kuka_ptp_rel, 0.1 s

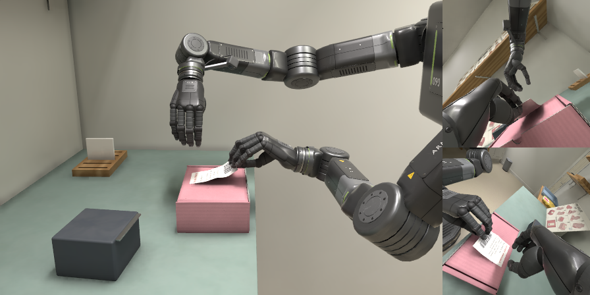R joints 76 17 -57 50 94 -87 -67, 579 -81 962, 0 0 -100, -11 99 0, 26, tips 15 26 124, 21 67 125, 4 68 125, -12 68 121, -27 70 109. L joints 37 3 -82 89 -65 -88 87, 487 -70 912, 88 12 -46, -46 -3 -89, 0, tips 15 -41 124, 21 -52 126, 4 -52 124, -13 -48 121, -28 -50 109. Torso joints 307. Base. Camera 405 804 1200, 12 -95 -28, -99 -13 -1

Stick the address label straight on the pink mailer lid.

R: PTP_REL {A1 -0.71, A2 0.07, A3 -0.07, A4 0.88, A5 -0.28, A6 0.58, A7 0.42}
R: GRIP(26.6)
L: PTP_REL {A1 -0.57, A2 -0.15, A3 -0.29, A4 -1.07, A5 -0.61, A6 0.09, A7 1.05}
